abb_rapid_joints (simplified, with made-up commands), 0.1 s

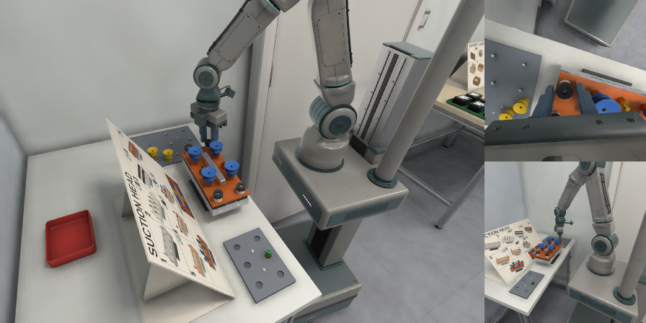R joints 11 14 -9 128 4 38 127, 413 -119 110, 0 0 -100, -51 86 0, 36. Torso joints 526. Base. Camera 586 590 621, -30 -72 -63, -94 33 7
MoveAbsJ [10.7,14.1,-8.7,128.2,3.5,38.0,127.0], v10, fine, tool0;
g_MoveTo 35.6;
Set_torso [526.2];
Set_base [0.0,0.0,0.0];

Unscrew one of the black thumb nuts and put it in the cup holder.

MoveAbsJ [9.5,14.1,-10.0,128.2,4.0,38.0,132.2], v60, fine, tool0;
g_MoveTo 0.0;
